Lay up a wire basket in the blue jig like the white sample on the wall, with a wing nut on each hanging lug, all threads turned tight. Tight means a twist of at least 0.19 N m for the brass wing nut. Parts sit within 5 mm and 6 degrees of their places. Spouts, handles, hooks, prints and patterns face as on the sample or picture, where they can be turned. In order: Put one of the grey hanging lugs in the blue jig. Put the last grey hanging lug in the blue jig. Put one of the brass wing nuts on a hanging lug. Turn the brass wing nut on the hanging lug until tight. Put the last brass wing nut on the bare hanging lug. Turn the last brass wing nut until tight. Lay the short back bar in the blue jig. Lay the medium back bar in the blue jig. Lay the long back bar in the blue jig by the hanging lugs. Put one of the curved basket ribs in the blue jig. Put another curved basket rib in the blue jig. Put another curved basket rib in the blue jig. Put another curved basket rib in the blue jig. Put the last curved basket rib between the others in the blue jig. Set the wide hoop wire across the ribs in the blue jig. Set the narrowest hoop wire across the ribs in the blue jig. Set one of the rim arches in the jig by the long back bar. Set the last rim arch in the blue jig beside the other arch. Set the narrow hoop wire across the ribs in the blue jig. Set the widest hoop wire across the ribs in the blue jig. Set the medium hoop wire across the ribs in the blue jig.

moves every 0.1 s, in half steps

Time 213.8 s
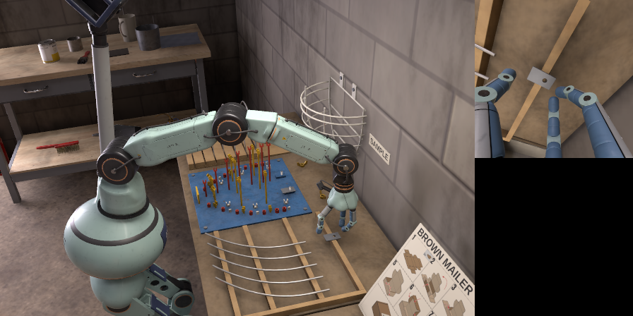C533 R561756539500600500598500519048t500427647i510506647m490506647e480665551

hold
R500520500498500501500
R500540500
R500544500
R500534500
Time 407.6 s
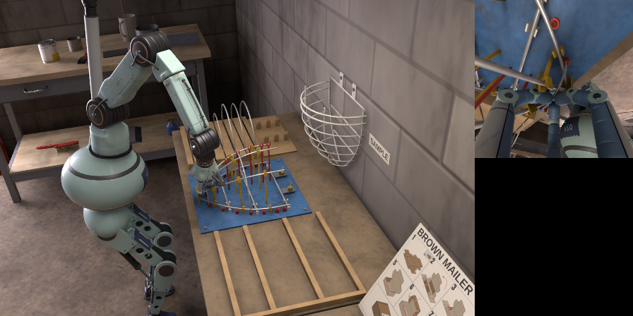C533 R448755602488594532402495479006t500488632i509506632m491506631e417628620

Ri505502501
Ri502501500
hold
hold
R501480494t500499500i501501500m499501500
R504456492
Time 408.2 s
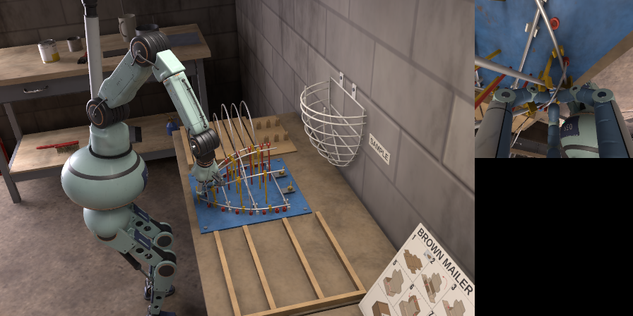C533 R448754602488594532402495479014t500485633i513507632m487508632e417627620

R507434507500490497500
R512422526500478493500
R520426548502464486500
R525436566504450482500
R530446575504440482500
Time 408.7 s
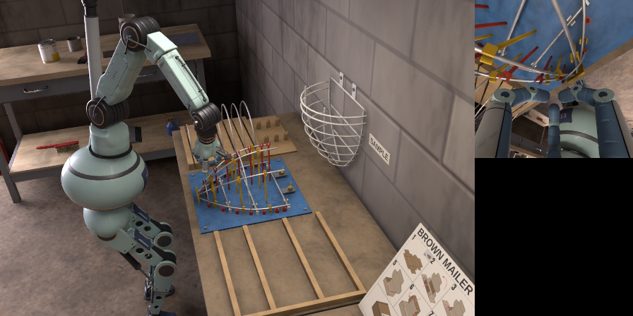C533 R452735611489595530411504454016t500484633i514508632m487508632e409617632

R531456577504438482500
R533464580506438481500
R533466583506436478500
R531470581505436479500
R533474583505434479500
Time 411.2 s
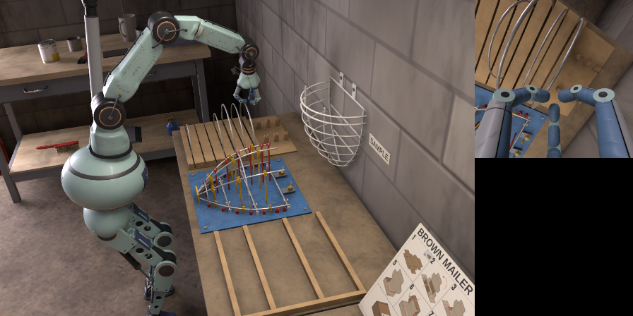C533 R493723709496599515598501520016t500484633i514508632m487508632e421626673

hold
R500500500
hold
hold
R493518500500502497500
R490534503501502494500
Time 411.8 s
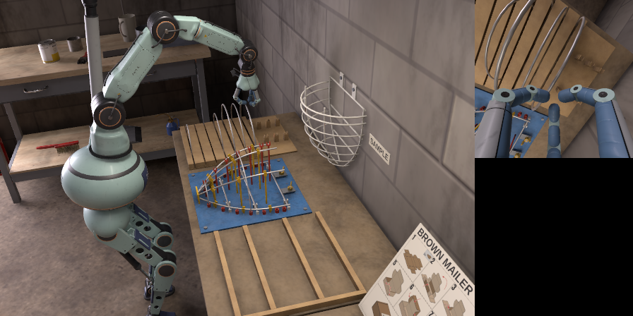C533 R493724709497599516598500519016t500484633i514508632m487508632e421626673

R492536506
R496528505
R500516503
R500506500
hold
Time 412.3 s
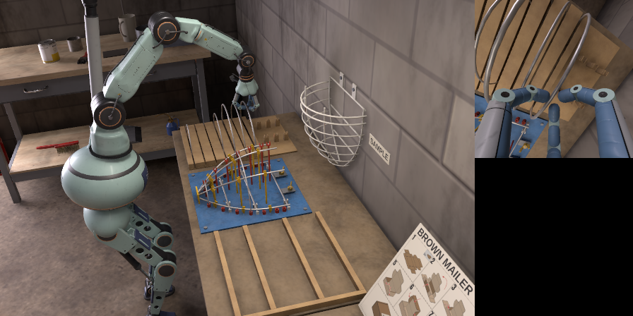C533 R492731710499599516598498519016t500484633i514508632m487508632e422627674

R500500500
Rt500505500i496498500m504497500
hold
Rt500505500i496498500m504497500
Rt500499500i496497500m504497500
Ri496497500m504497500
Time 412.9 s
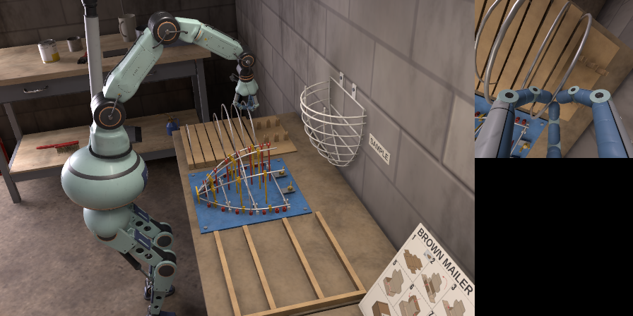C533 R492730710499599516598498519008t500488633i510506633m490506633e422627673

Ri496497500m505497500
Rt500501499i495497499m505497499
Rt500502499i498499498m502498498
Rt500506497i494497495m505497495
Rt500509494i491495491m509495491
Rt500509494i490494491m510494491
Rm510494492
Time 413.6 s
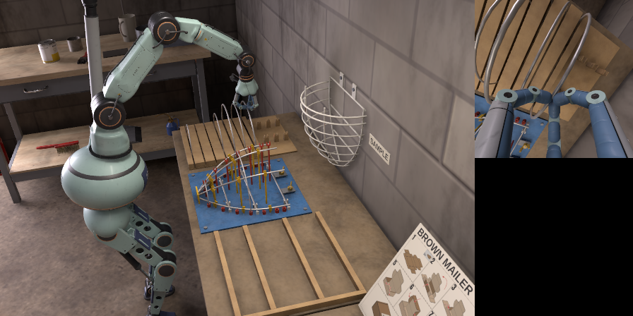C533 R492730710499599516598498519001t500488632i506504631m494504632e422627674

Rt500505497i494496495m507495495
Rt500503499i497497498m504497498
hold
R500498500m504497497
R500484500
R501466502
R500454500
R500450497
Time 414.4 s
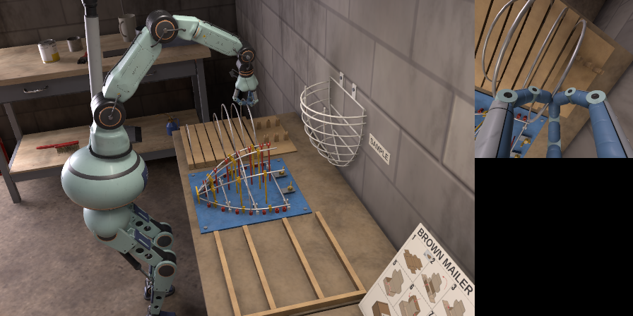C533 R492724710499599516598498519002t500488633i506504632m494504633e420625673

R503442488
R507430475502500499500
R510422453
R514418433503498500500
R519420420503498500500
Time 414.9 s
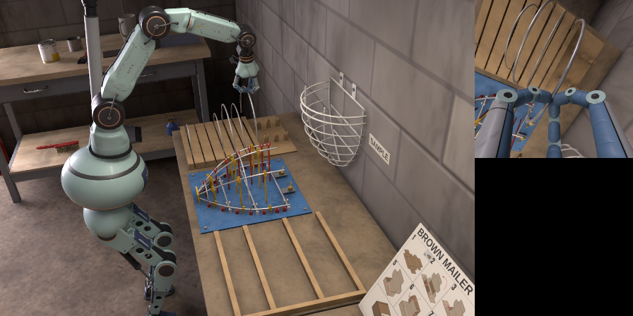C533 R494705700500598517598497519002t500488633i506504632m494504633e414619667

R521424413502498499500
R522430408502498499500
R521438403503498500500
R523446402504498499500
R525452398
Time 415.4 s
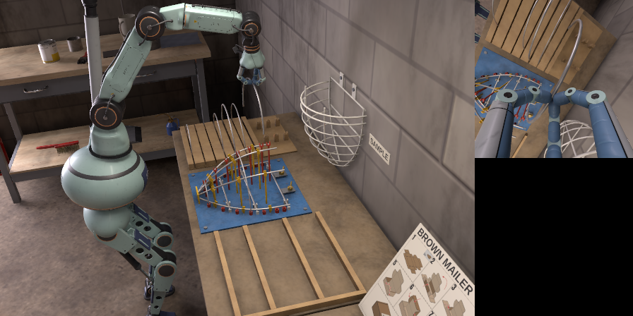C533 R500687675500598521598495521002t500488633i506504632m494504633e414618658

R526458392502498499500
R526464390503498498500
R525476388
R525488388502498499500
R527504387503498498500
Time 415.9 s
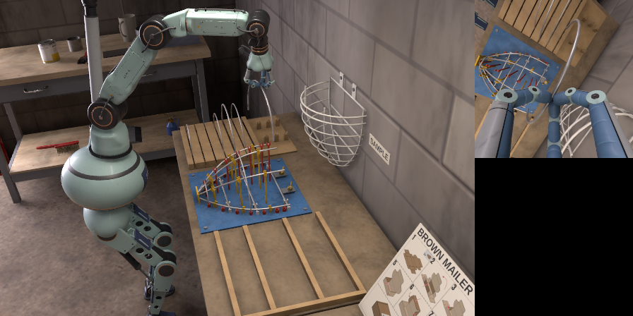C533 R506678645501597523597493522002t500488633i506504632m494504633e421623646

R525522391503498498500
R522544398
R521564406502498499500
R516582427
R514598441502500499500
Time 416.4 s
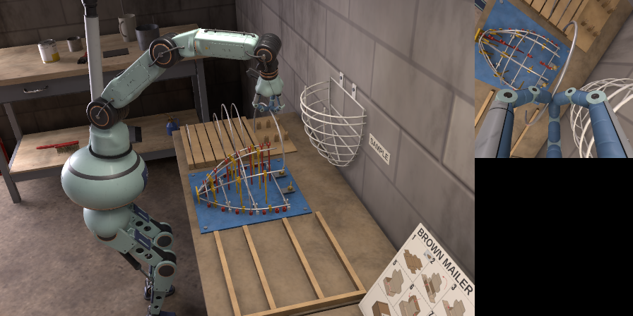C533 R512692618502596526597492524002t500487633i506504632m494504633e430635632

R509606461
R507606475
R503588488
R501570494
R499548498
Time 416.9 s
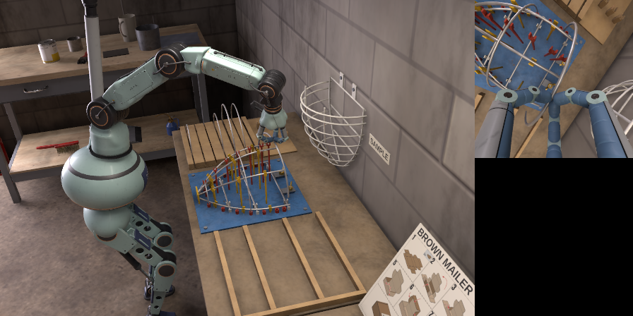C533 R514717612502596527597491524002t500487633i506504632m494504633e434642628

R499532498
R500516500
hold
hold
hold
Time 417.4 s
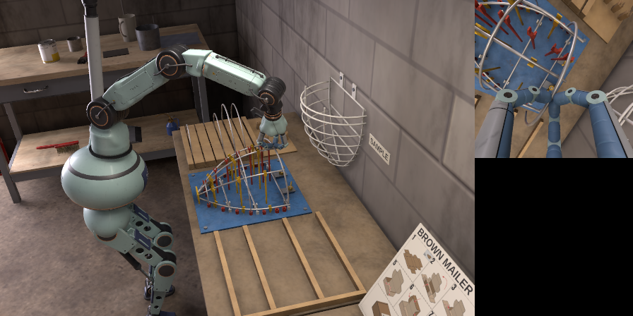C533 R514722612502596527597491524002t500487633i506504632m494504633e434643628

R500500500
hold
hold
hold
R498496501508510501500
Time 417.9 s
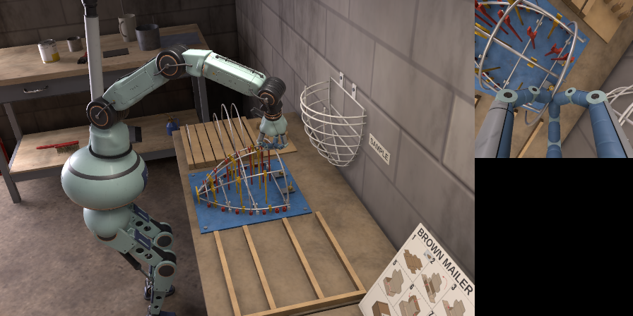C533 R514722612502596527597491524002t500487633i506504632m494504633e434643628

R498496501516520501500
R499496498513516501500t500504497i496497496
R500498500t500505497i495496496m505496496
Rt500506496i494496495m506496495
Ri494495495m507496494
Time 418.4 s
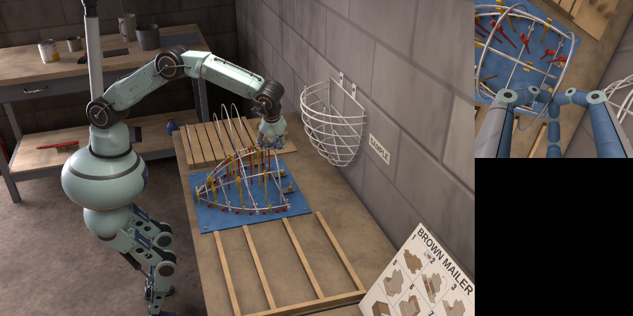C533 R514721612505594534599490513002t500487633i506505632m494504633e434643626

Rt500507495i493495494m508495493
Ri493494494
Rt500508495i492494493m509494493
Ri491493493m510494492
Rt500508494i491493492
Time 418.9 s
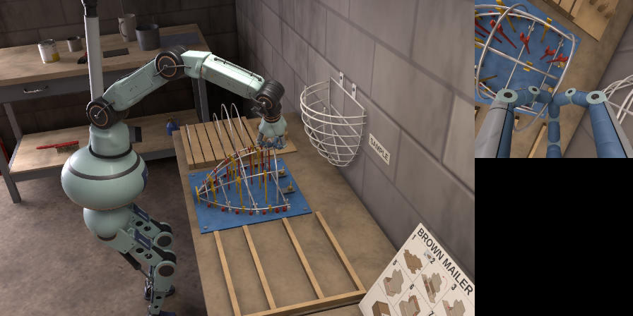C533 R514721612505594534599490514002t500488633i505505632m494504632e434643626

R499500498509494499500m510494491
R499500498520488498500
R500502497523486498500
R502500499519488499500
R500500500510494497500
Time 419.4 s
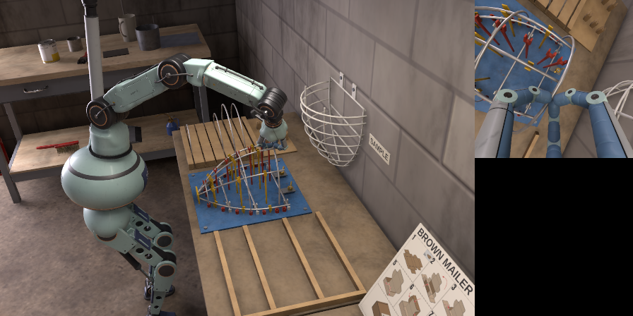C533 R514721612502588547597486521002t500488633i505505632m494504632e436649621

hold
hold
hold
hold
R500502500508496494500
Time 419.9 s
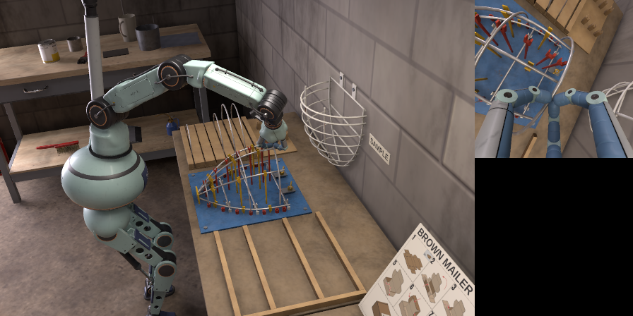C533 R513721612503587548597485521002t500488633i505505632m494504632e436649621

R500508500515492489500
R499520498511494492500
R500528500
R500526500
R500520500
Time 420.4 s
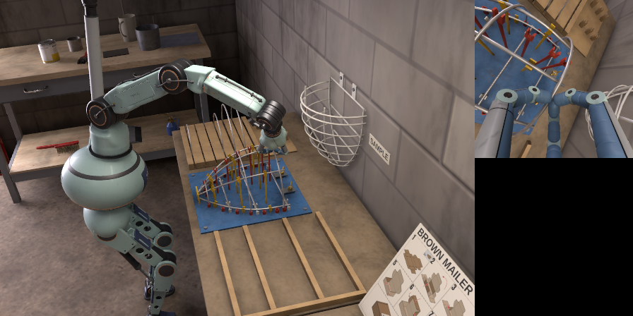C533 R514726613506583555595478524002t500488633i505505632m494504632e437652618

R500510500
R500504500
hold
hold
Rt500504498i495496496m505497496
Rt500500501i499500500m501500500
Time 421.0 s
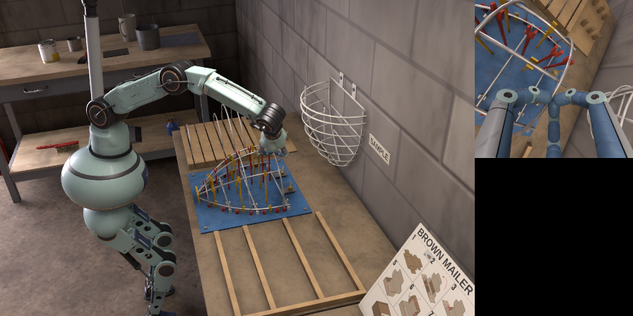C533 R514728613506583555595478524002t500488633i505505632m494504632e437653618

Rt500498500i502501500m498501500
Rt500496500i504502500m497502500
Rt500494499i506504499m494504499
Rt500498500i506503500
Rm496502500
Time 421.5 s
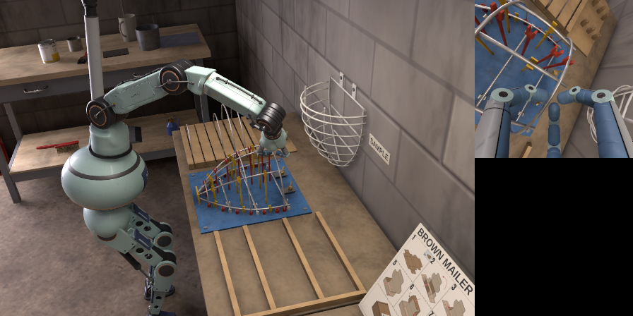C533 R514728613506583555595478524014t500483633i511508632m488507632e437653618

Ri503500501
hold
hold
R499482491
R496462488
R487450512497500500500
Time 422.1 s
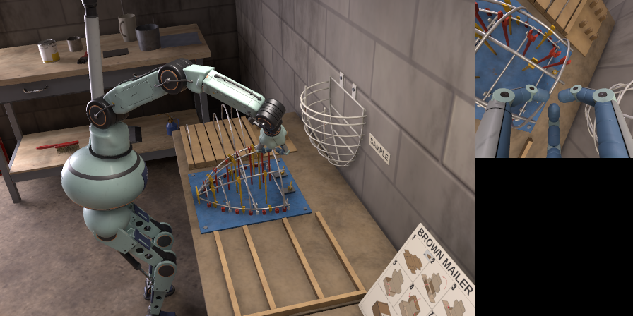C533 R513723611506584555595478523016t500484633i514508633m487508632e436652618

R477446546493500500500
R464454580490502503500
R457470598488504504500
R453480603487504502500
R452484604487502502500
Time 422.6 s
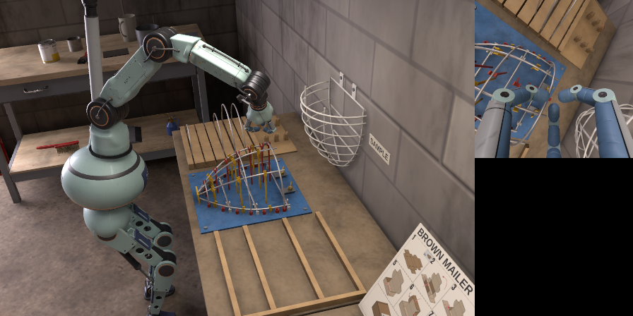C533 R504714632506588546596482523016t500484633i514508633m487508632e425629634

R451488607488502504500
R453490606488504504500
R452494604487504502500
R452496604488502501500
R452498604490504503500
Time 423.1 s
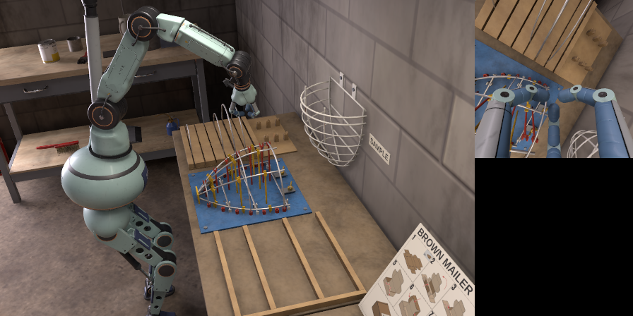C533 R489712663506594534597486522016t500484633i514508633m487508632e410615650

R453500606488504504500
R453504606487504502500
R453506606488504501500
R452510604490504503500
R454516600490504503500
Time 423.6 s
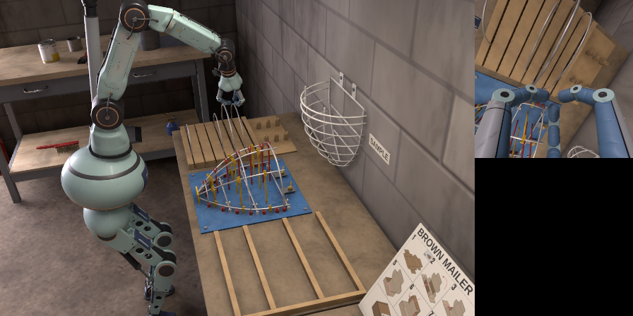C533 R478714689505597523598490519016t500484633i514508633m487508632e400610661

R460524588491502501500
R470530568493502500500
R482536540496502501500
R493536515
R500520500
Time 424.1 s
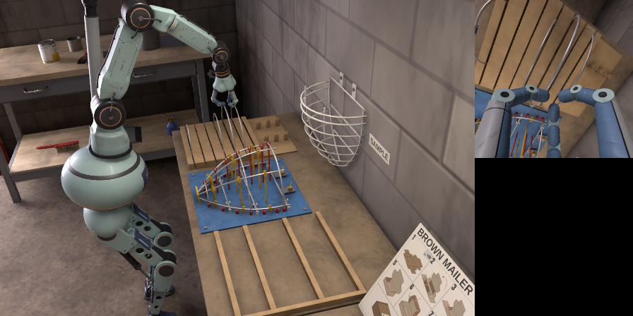C533 R471723704505598517598492518016t500484633i514508633m487508632e401611667

hold
hold
R500500500
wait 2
R494518502500500497500
R489534505504500495500
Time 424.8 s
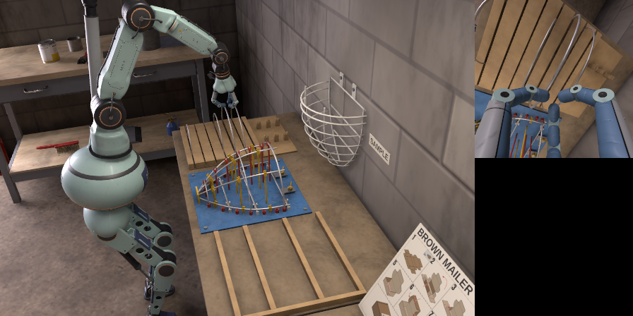C533 R471724704506598517598491518016t500484633i514508633m487508632e402612667

R493536507502500496500
R499530506
R501518502
hold
hold
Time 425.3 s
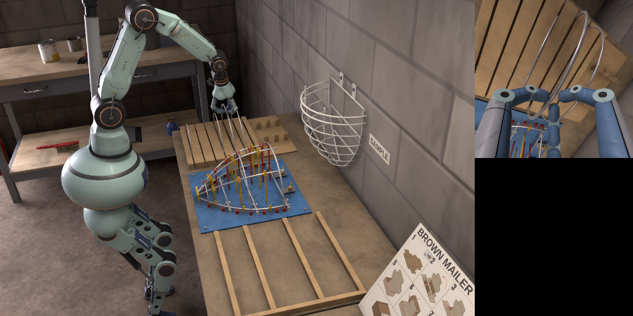C533 R470731705508598518598489518016t500484633i514508633m487508632e404613668

hold
Rt500506499i496497500m504498500
hold
Rt500505500i496497500m504498500
Rt500499500i500500499m504497500
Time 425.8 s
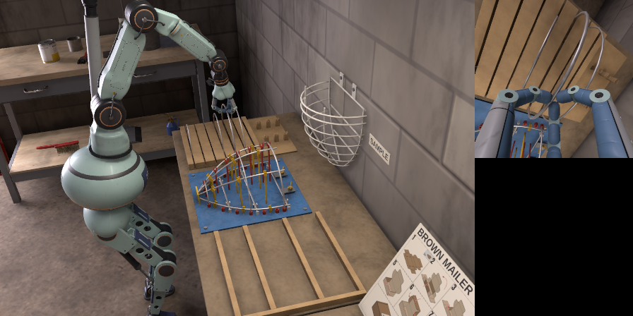C533 R470730705508598518598489518008t500488633i511506633m490506633e404613668

Rm504497500
Ri501500500m504497500
Rm505497500
Rt500503498i497498498m503498497
Rt500507496i492496494m506496493
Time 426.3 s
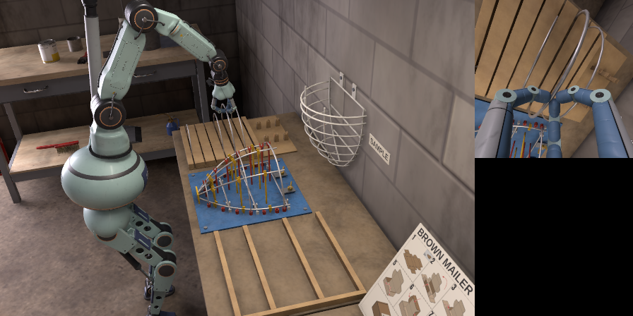C533 R470730705508598518598489518005t500487632i510505632m495504632e404613668

Rt500509495i489494492m508494491
Rt500506497i494497496m505496495
Rt500502499i499498499m501497498
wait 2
R500480500
R500460500
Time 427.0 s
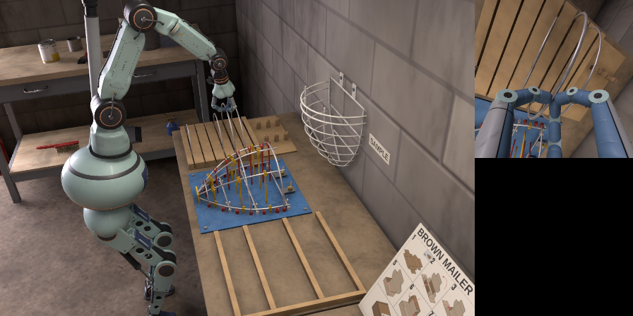C533 R470728705508598518598489518003t500488632i508505631m495505632e403613668

R500450500
R499446498
R498436487
R496424471
R494412447502498499500t500505498i496497498m504496497
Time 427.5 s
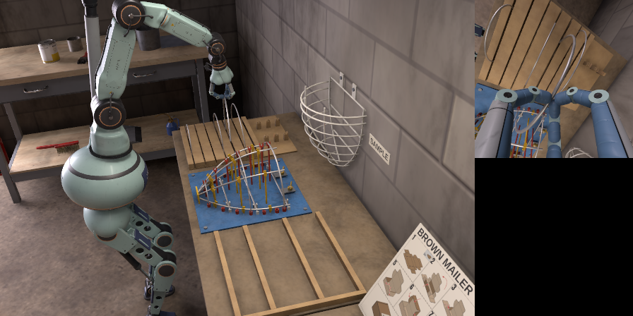C533 R469713702508598518598489518004t500488632i508505631m494505632e394608664

R495410425t500505497i496497497m505496495
R499418410503498500500t500506497i495497497m507495495
R506428402503498500500t500507496i495497497m508494494
R514438393503498500500i494496496m509494493
R521448389502498499500
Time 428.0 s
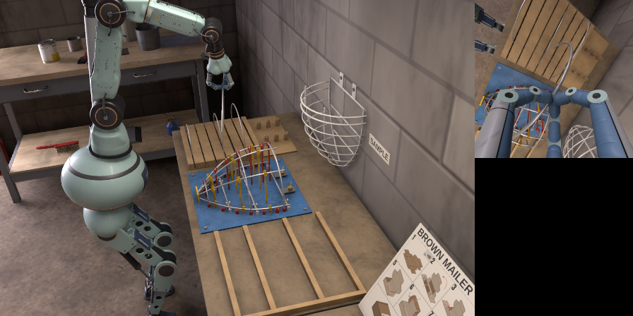C533 R470690675508597522597487520002t500489633i507504631m494505633e383604657

R527458384502498499500t500508495i493496495m510493491
R534468387502500499500t500508494i492496494m511493490
R544480387502500499500
R552490384502498499500
R558502386503498498500
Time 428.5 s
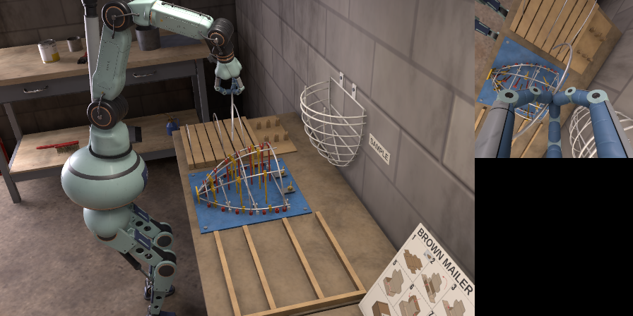C533 R481683644509596525597485521002t500489633i507503631m494505633e391606652

R565512389503498498500
R567528398502498499500
R570544405502498499500
R571564417
R564578431500500497500
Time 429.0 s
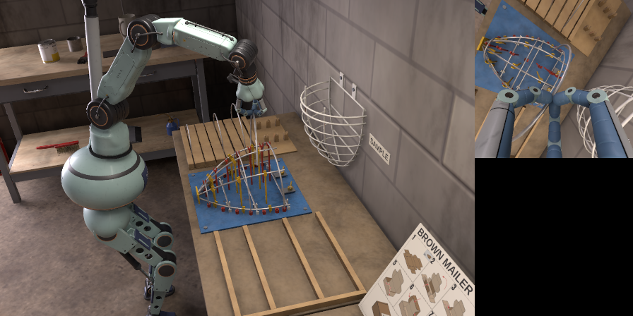C533 R499694618509596528596484522002t500489633i507503631m494505633e413619637

R555596446500500497500
R542604462500500497500
R525596480
R511578492
R503556498
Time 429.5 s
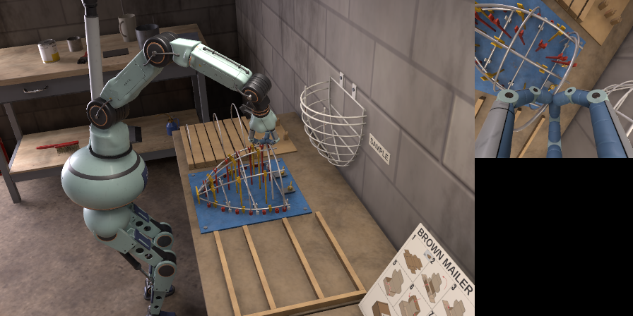C533 R507718611510595529596483522002t500489633i507503630m494505633e426632629

R503540500
R503520500
R500506500
hold
hold
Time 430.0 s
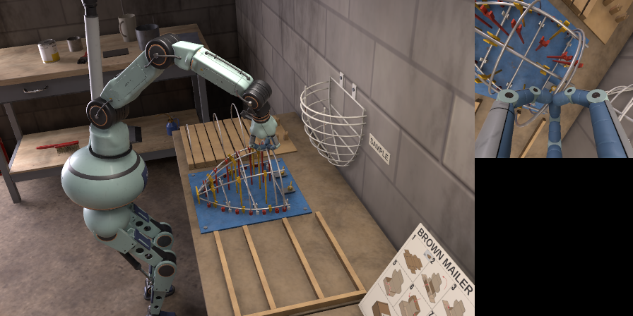C533 R507722611511595529596483522002t500489633i507503630m494505633e427633629

hold
R498498501507496503500
R498496501515490507500
R498498501517488507500
R498498501514490505500
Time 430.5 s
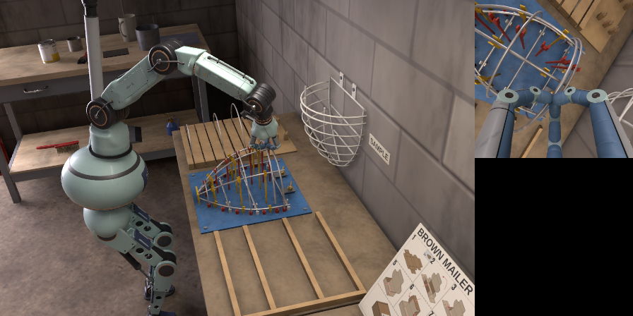C533 R507721611505592538595484527001t500489633i507503630m494505633e430638626

R498498501507494503500
hold
R499500498501500502500
hold
hold
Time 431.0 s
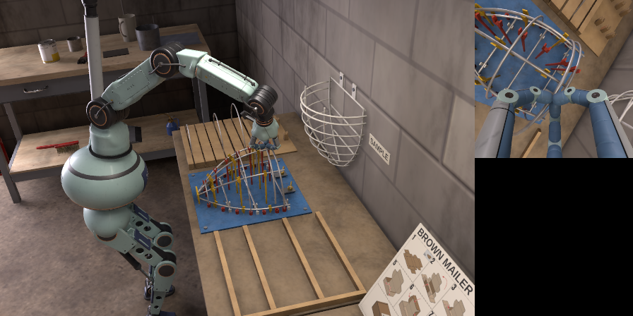C533 R506721611503591540595485528001t500489633i507502630m494505633e431640624

hold
R500498500512498499500
R502500499520496498500
R503502498523496498500
R502500499519498499500
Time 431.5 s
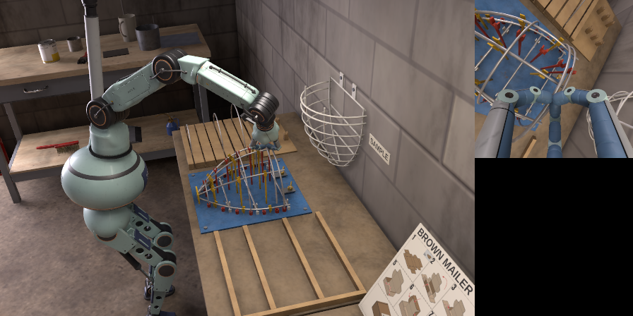C533 R507721611503585552594480528001t500489632i507502630m495506633e432644621

R499500498512500499500
hold
hold
hold
hold
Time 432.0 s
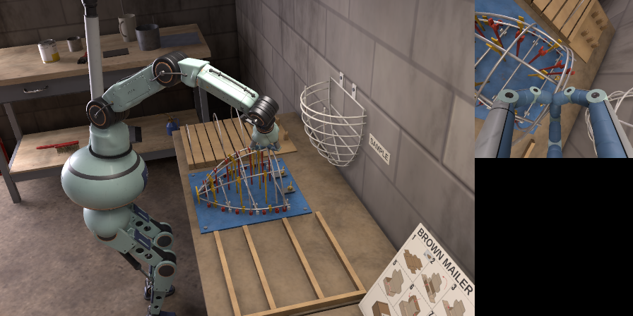C533 R506721611503583555594479527001t500489632i507502630m495506633e432645619

R498500501510498500500
R498502501520498500500
R499504498522500499500
R499502498517500500500
R498500501512498499500
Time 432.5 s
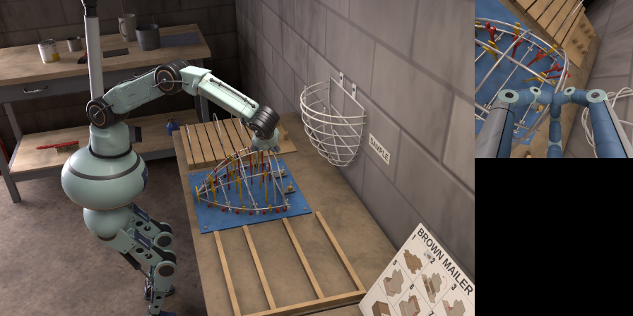C533 R506721612503574567594475524001t500489632i507502630m495506633e434651615

hold
hold
hold
hold
R500510500
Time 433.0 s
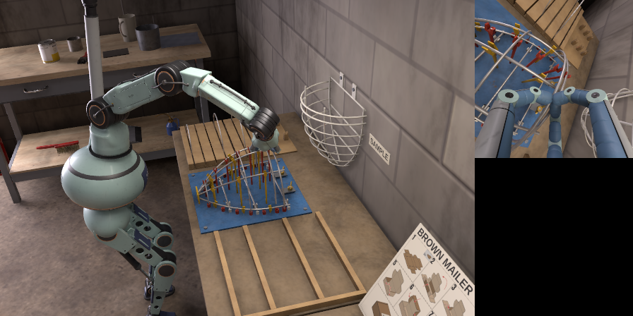C533 R506721612503574568593474525001t500489632i507502630m495506633e434652614

R500520500t500507496m511492490
R500524500
R500522500
R500518500
R500518503
